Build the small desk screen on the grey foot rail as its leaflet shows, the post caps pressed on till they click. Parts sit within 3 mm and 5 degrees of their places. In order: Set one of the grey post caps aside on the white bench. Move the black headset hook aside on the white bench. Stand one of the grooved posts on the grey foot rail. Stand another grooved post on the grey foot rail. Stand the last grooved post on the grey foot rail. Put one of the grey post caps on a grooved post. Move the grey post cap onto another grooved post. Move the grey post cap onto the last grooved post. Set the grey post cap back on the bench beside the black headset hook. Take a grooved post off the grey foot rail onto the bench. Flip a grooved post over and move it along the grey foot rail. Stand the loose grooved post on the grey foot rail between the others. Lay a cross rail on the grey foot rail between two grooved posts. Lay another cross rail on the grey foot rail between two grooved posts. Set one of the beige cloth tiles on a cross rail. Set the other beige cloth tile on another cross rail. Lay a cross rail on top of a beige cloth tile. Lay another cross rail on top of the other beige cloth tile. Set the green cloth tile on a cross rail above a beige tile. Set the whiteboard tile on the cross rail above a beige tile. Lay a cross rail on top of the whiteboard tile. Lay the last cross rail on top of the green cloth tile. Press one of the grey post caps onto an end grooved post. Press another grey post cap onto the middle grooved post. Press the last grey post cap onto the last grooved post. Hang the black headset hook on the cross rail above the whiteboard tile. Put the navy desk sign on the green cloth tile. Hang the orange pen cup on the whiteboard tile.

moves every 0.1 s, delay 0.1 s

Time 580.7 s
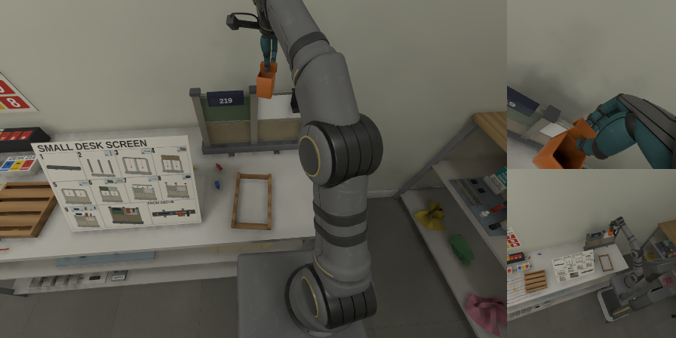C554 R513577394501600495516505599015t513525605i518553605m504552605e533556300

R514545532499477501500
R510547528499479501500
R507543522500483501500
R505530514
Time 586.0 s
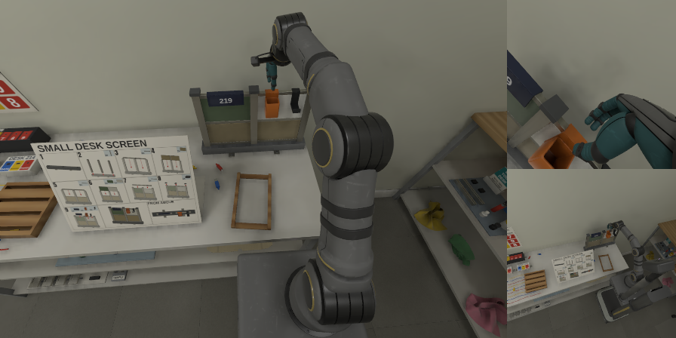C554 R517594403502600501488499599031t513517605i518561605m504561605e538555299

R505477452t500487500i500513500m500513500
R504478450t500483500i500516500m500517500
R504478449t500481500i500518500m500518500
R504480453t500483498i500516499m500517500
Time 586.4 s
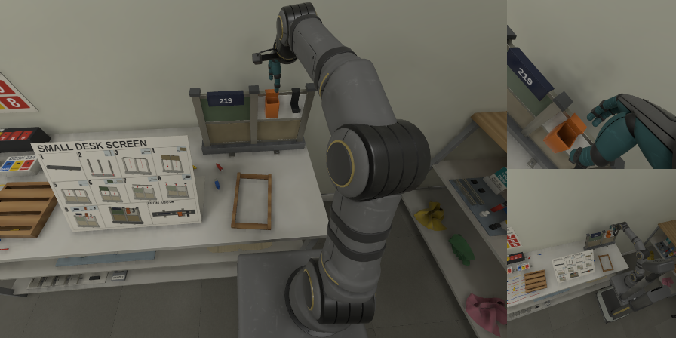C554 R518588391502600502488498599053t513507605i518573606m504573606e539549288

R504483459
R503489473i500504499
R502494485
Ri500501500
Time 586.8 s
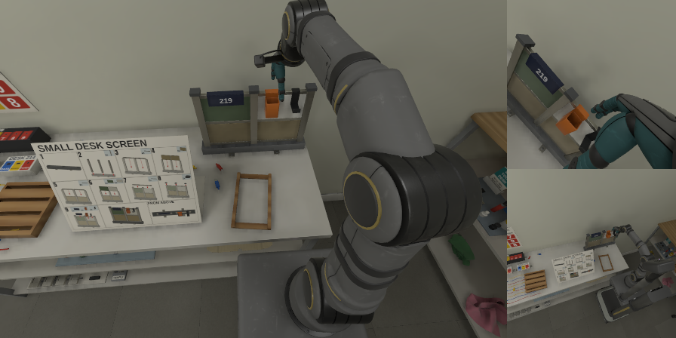C554 R519582377502600502488498599081t512491603i518588605m504589606e539546274

R501499499
hold
hold
hold
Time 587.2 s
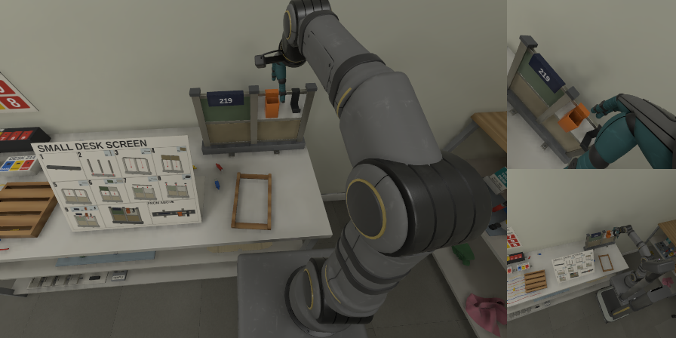C554 R519582376502600501488499599081t512490603i518588605m504589606e539545273

hold
hold
R501499501
hold
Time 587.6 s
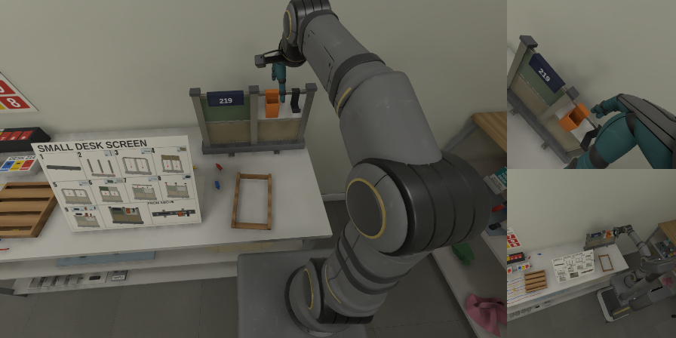C554 R519582376503600501488499599081t512490603i518588605m504589606e539545273

hold
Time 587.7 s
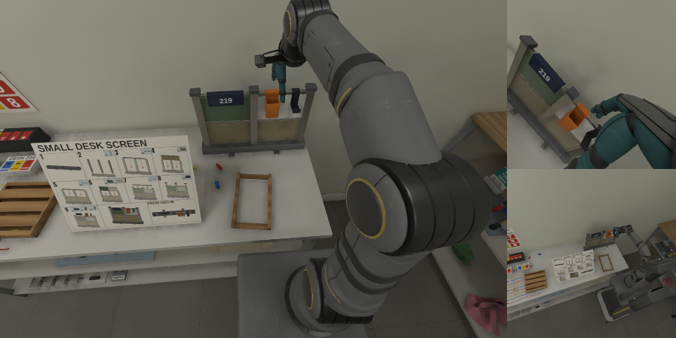C554 R519582376503600501488499599081t512490603i518588605m504589606e539545274

R501500501
hold
hold
hold
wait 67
done
